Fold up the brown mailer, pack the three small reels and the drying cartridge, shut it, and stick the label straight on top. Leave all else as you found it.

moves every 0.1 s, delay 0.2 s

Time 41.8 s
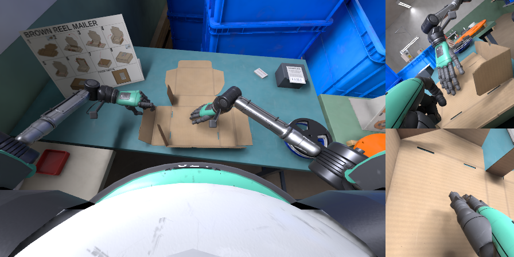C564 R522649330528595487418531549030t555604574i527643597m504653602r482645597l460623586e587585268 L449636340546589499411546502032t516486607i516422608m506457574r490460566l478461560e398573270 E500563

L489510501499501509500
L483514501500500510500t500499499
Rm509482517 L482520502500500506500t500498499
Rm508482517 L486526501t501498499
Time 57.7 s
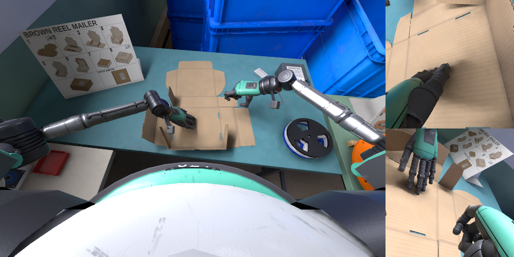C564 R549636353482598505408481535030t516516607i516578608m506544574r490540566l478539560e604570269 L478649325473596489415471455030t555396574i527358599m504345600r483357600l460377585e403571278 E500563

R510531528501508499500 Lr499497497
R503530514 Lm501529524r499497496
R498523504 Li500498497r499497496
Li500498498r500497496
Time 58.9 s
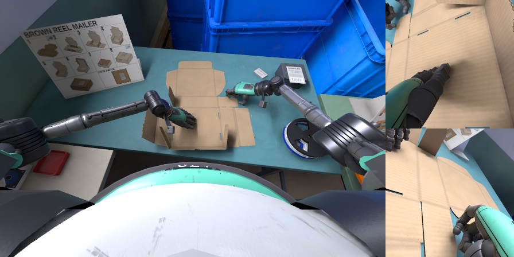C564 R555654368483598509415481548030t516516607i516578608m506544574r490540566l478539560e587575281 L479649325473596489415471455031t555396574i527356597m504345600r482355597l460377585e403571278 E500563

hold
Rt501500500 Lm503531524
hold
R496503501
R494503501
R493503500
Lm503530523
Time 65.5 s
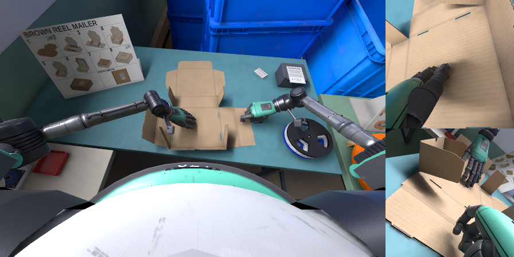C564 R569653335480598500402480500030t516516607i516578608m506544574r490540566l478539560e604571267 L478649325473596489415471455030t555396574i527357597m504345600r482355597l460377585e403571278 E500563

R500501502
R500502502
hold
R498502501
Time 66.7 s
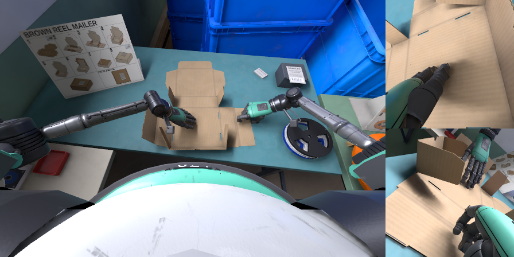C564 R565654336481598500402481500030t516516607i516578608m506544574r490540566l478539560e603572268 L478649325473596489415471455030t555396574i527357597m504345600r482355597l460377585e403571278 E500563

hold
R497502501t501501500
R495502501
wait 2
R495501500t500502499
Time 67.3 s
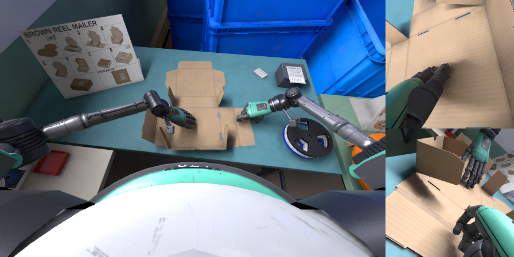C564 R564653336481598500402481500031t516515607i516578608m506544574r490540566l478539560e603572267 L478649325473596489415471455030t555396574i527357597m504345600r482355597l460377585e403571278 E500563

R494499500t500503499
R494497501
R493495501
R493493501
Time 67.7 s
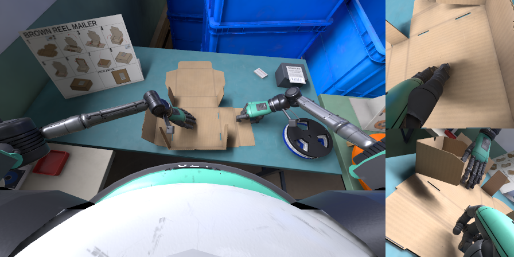C564 R564653335481598500402481500032t516514608i516578608m506544574r490540566l478539560e603572267 L478649325473596489415471455030t555396574i527357597m504345600r482355597l460377585e403571278 E500563

R492492500499500502500t500505498
R490490501499500504500t500505497
R489490501500499505500t500506497
R489489501500499507500
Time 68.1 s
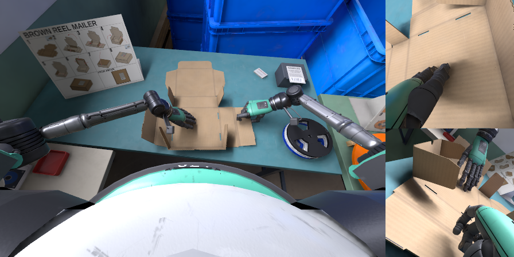C564 R563650335481598500402481500032t516514608i516578608m506544574r490540566l478539560e604571266 L478649325473596489415471455030t555396574i527357597m504346601r482355597l460377585e402571278 E500563

R487488501499500509500t499506497
R486486501499500510500t499506497
R485487501499499510500t498506497
R487493501499499507500t498505497
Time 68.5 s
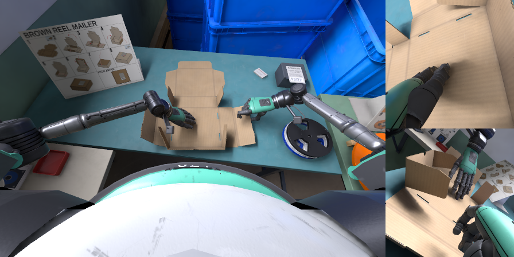C564 R562645336473596500404473500031t517515607i516578608m506544574r490540566l478539560e605570266 L478649326473596489416471455030t555396574i527357597m504347602r482355597l460377585e402571278 E500563

Lm503528522
Rt498501499 Lm504528522
hold
Rt498498500
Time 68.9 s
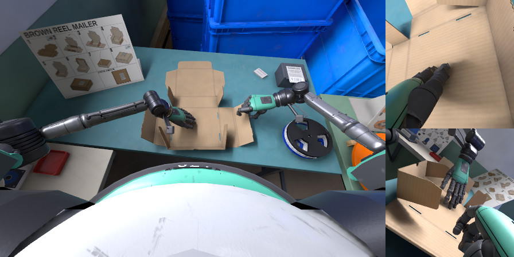C564 R559640336465594500406465500025t517521605i516578608m506544574r490540566l478539560e605571265 L478649326473596489416471455030t555396574i527357597m503347602r482355597l460377585e403571278 E500563

Rt498498500
Rt498497501 Lm504528522
hold
Rt497498500 L492518495
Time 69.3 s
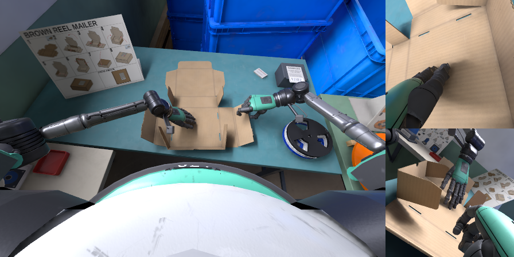C564 R559640336465594500406465500028t517519606i516578608m506544574r490540566l478539560e605571265 L478649326473596489416471455030t555396574i527357597m504347602r482355597l460377585e403571278 E500563

Lm504528522
hold
Lm504528522
R499504502
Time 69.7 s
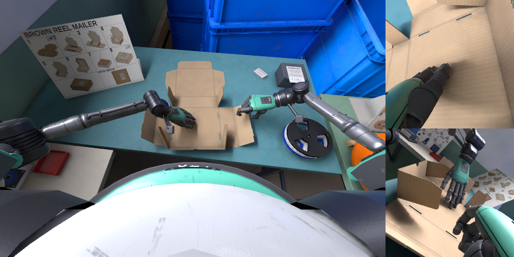C564 R559640336465594500406465500031t516515607i516578608m506544574r490540566l478539560e605571265 L478649326473596489416471455030t555396574i527357597m504347602r482355597l460377585e403571278 E500563

R511506503500499500500 Lm505528522
R519511504
R519519504t501500500 Lm504528522
R511523502t502500500
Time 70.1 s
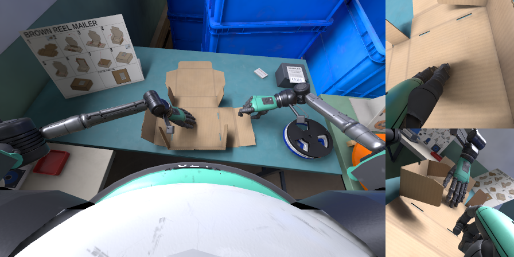C564 R563642336465594500406465500030t514516607i516578608m506544574r490540566l478539560e606571265 L478649326474596489415472455030t555396574i527357597m505346602r482355597l460377585e403571278 E500563

R501521501500499501500
R494514501500499505500 Lm502528522
R490504502499500510500
R489497502499501513500
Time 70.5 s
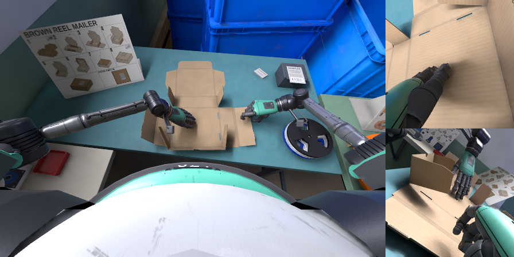C564 R565650336463593499407463499030t515516607i516578608m506544574r490540566l478539560e600574269 L478649326474596489416471455030t555396574i527357597m505346602r482355597l460377585e403571278 E500563

R488496502500500513500
R489493502500500511500
R491488502499500506500 Lm502527522
R491481501e516495488
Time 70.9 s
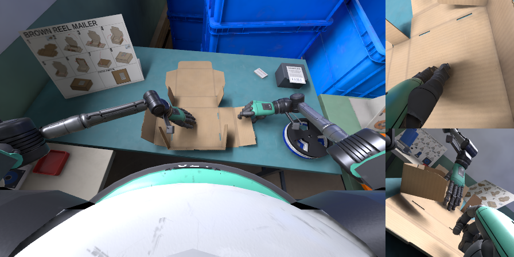C564 R560649336447585500415447499030t516516607i516578608m506544574r490540566l478539560e594577272 L478649326474596489416471455030t555396574i527357597m505346602r482355597l460377585e403571278 E500563

R489472501500500498500
R483466501500500495500
R474464501500500495500t501500500 Lm502528522
R467466501500500495500
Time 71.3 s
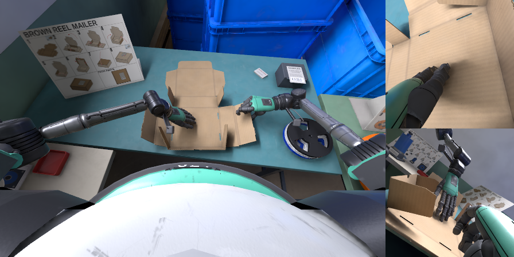C564 R556640336445584499416445499030t516516607i516578608m506544574r490540566l478539560e599575268 L478649325474596489415472455030t555396574i527357597m505346601r482355597l460377585e403571278 E500563

R461471501500500495500
R457477500499500496500
R454484500500500497500e498499507
R453491501e492502510
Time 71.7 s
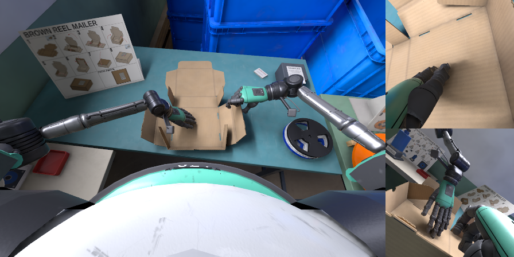C564 R541625336454589499411454499030t516516607i516578608m506544574r490540566l478539560e606571264 L478649325474596489415472455030t555396574i527357597m504347602r482355597l460377585e403571278 E500563

R453499501
R461502501t499500500
R480503501
R495501502
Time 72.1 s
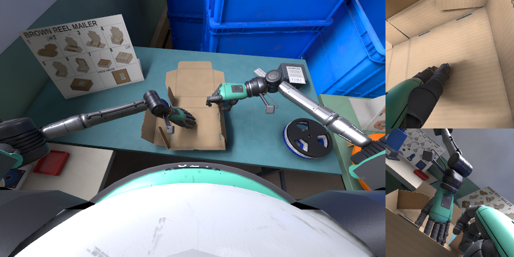C564 R524622336456590499410456499030t517516607i516578608m506544574r490540566l478539560e602572268 L478649326474596489415471455030t555396574i527357597m504347602r482355597l460377585e403571278 E500563

hold
hold
Rt500501500
hold
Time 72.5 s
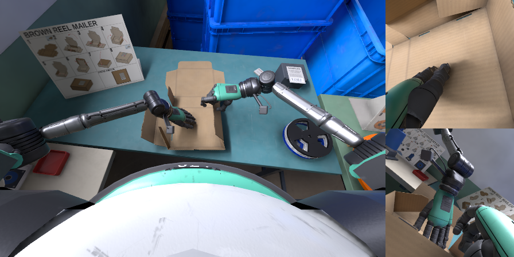C564 R518622335455589499411455499031t516516607i516578608m506544574r490540566l478539560e600574269 L478649326474596489415472455030t555396574i527357597m504347602r482355597l460377585e403571278 E500563

R499502503
hold
R499502502
Rt499500500
hold
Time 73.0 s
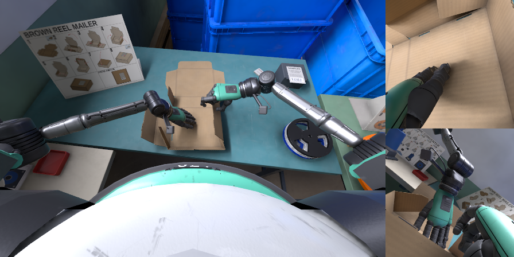C564 R518623336455589499411455499030t516516607i516578608m506544574r490540566l478539560e600574269 L478649326474596489415472455030t555396574i527357597m504347602r482355597l460377585e403571278 E500563

R502500502t500501500i500498500
R515491504499499496500t500503499m500500499r500500499
R529481506500497492500t500506499i500495499m500500497r500500497l500500498
R529477509500498489500t500501500i500499500m500499500r500499500l501500500
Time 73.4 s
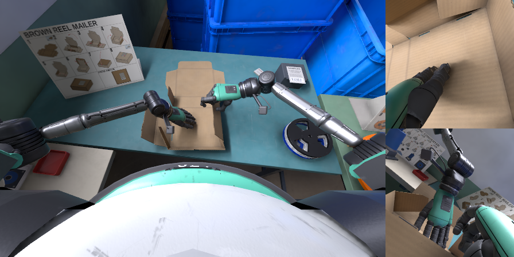C564 R518623335455589500411455499030t516516607i516578608m506544574r490540566l478539560e600574269 L478649326474596489415472455030t555396574i527357597m504347602r482355597l460377585e403571278 E500563

R521481513500500487500t500499500m500500501r500500501
R514495526500502489500t500497500i500502500l500500501
R511509540499503492500
R510516547499504494500e477499530
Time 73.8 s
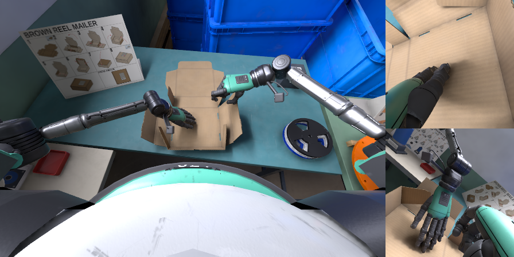C564 R530614338469595499405469497025t516519606i516575608m506543574r490540566l479539559e606566271 L478649326474596489415472455030t555396574i527357597m504347602r482355597l460377585e403571278 E500563

R510517549500505494500
R511516549500505494500
R510516547500505494500
R507520535501504496500
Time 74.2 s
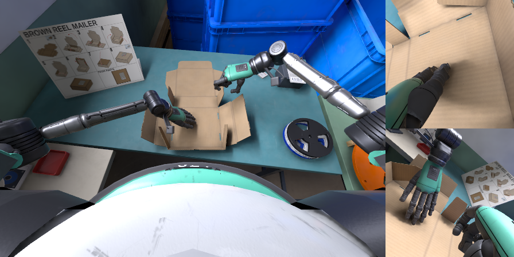C564 R534618353478598499402478502028t516518606i516576607m506544574r490540566l478539560e597565282 L478649325474596489415472455030t555396574i527357597m504347602r482355597l460377585e403571278 E500563

R504526520501502497500 Lm502527521
R502529509
R500528504
R500519502
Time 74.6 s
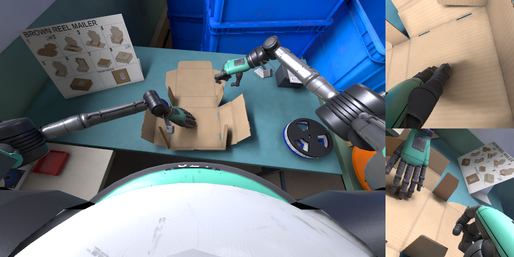C564 R538627370484599500402484508028t516518606i516576607m506544574r490540566l478539560e583564293 L478648325474596489415472455030t555396574i527357597m505347602r482355597l460377585e403571278 E500563

R500508501
hold
Lm502526521
R500502502t500502500i500498500
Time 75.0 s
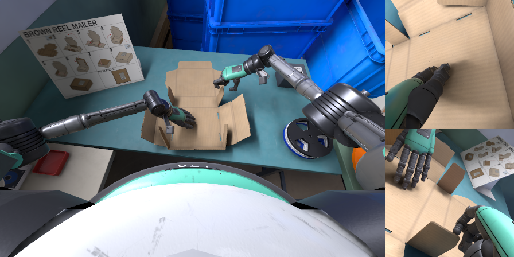C564 R538635370485599500401485508028t516518606i516576607m506544574r490540566l478539560e578565294 L478648325474596489415472455030t555396574i527357597m504347602r482355597l460377585e403571278 E500563

Rt501505500i501495500
hold
Ri501495500
Rt500502500i500495500
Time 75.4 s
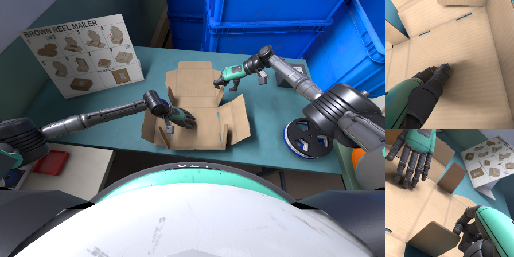C564 R538635370485599501401485508025t516519606i517574607m506544574r490540566l478539560e578565294 L478648325474596489415472455030t555396574i527357597m504346602r482355597l460377585e403571278 E500563

Ri500495500
Rt500501500i500495500
Rt500503500i500495500 Lm503525521
Rt501504500i501495500
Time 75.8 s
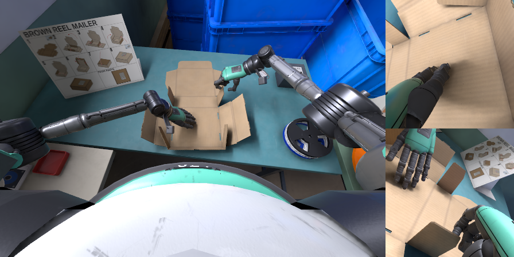C564 R538635370485599501401485508019t517523606i517569607m506544574r490540566l478539560e578565294 L478648325474596489415472455030t555396574i527357597m504347602r482355597l460377585e403571278 E500563

Rt501504500i501495500
Rt501504500i501495500
Rt500504500i500495500
Rt500504500i500495500
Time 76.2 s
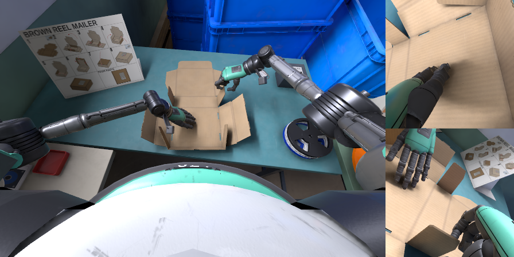C564 R538635370485599501401485508012t517527606i518562608m506544574r490540566l478539560e578565294 L478649325474596489415471455030t555396574i527357597m504346601r482355597l460377585e403571278 E500563

Rt500504500i500495500 Lm502527522
Rt500504500i501495500
Rt500504500i501495500
Rt500504500i501496500
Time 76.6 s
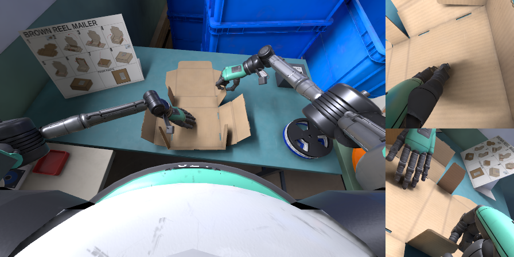C564 R538635370485599501401485508004t518532607i518557608m506544574r490540566l478539560e578565294 L478649325474596489415471455030t555396574i527357597m504346601r482355597l460377585e403571278 E500563

Rt500504500i500497500
Rt500504500
Rt500502498i500496498r500500499
Rt501511493i502488492m500500497r500500497l501500498
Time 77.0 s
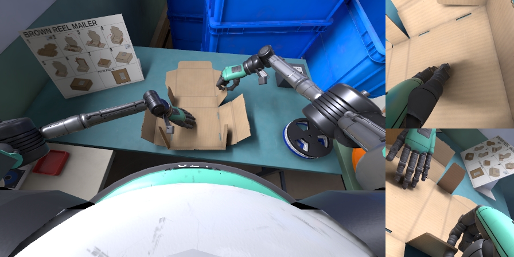C564 R538635370485599501401485508000t517536607i519552608m506544574r490540566l478539560e578565294 L478649325474596489415471455030t555396574i527357597m504346601r482355597l460377585e403571278 E500563

Rt503518487i505482485
Rt503521485i505480483m500500497r500500497l501501497
Rt503522485i505479483m500500497r500500497
Rm500500497r500500497l501500497
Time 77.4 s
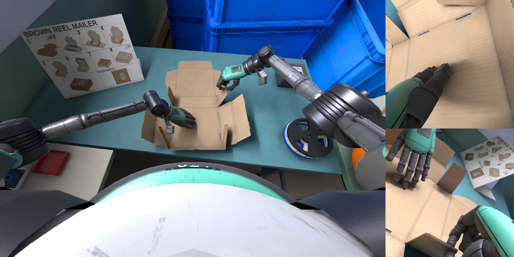C564 R538635370485599501401485508000t518537606i519551608m506544572r490540564l479539558e578565294 L478649325474596489415471455030t555396574i527357597m504346601r482355597l460377585e403571278 E500563

Rm500500497r500500497l500500498
Rm500500497r500500497l500500498
R501501500i505479482m500500497l500500498
R499497489m500500497r500501497l500501498
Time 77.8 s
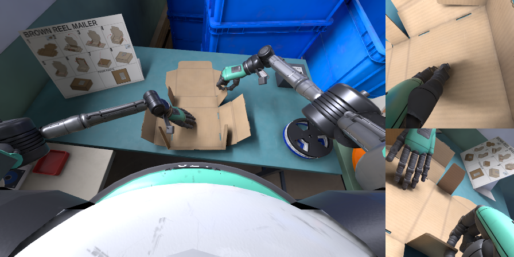C564 R538635370485599501402485508000t517537606i519551608m506544568r490540560l479540555e578565294 L478649325474596489415471455030t555396574i527357597m504346601r482355597l460377585e403571278 E500563

R497494475500501498500 Lm502527522
R497496465m500500497l500501498e541506470
R497501461m500501498r499501499e535503471
R499509460e528504472
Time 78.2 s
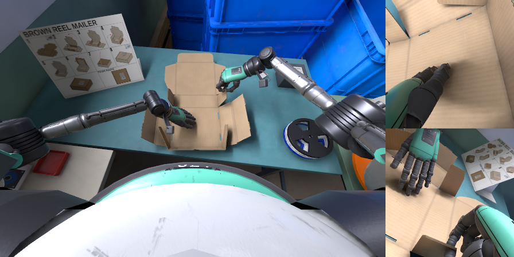C564 R537632364486599502401486509000t517537606i519551608m506544565r491541557l479541553e586568288 L478649325474596489415472455030t555396574i527357597m505346601r482355597l460377585e403571278 E500563

R500516462e522505474
R502522465i505479483r500501499l500501499
R502527470
R502527477
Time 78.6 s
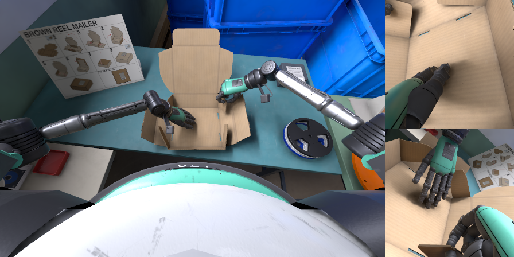C564 R536634349487599502401486509000t515537606i520551607m506545563r490542557l478541551e599569278 L478649326474596489415471455030t555396574i527357597m504346601r482355597l460377585e403571278 E500563

R502525485t507522484i504480485r500501500
R501522492499500501500
R501520497
R502516500 Lm503528522
